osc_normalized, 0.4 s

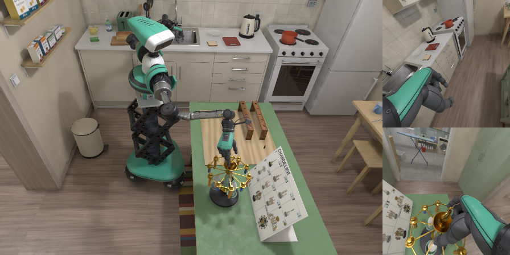R 257 -843 316, 25 -28 -93, -72 -70 1, 58, tips 15 -3 124, 15 96 125, 6 43 74, -10 40 66, -22 39 60. L 327 404 380, 13 -23 -97, -87 -50 0, 16, tips 15 -25 124, 15 -69 126, 6 -43 74, -10 -40 66, -22 -39 59. Base. Camera -218 -1558 1278, 24 69 -68, 95 -29 4

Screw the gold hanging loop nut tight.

[0.031, 0.010, 0.035, 0.215, 0.181, 0.139, -0.20, 0.000, 0.000, 0.000, 0.000, 0.000, 0.000, 0.000, 0.000, 0.000, 0.000, 0.000, 0.000, 0.000, 0.000, 0.000, 0.000, 0.000, 0.000, 0.000, 0.000, 0.000, 0.66, 0.000, 0.000, 0.000, 0.000, 0.000, 0.000, 0.000, 0.000, 0.000, 0.000, 0.000, 0.000, 0.000, 0.000, 0.000, 0.000, 0.000, 0.000]
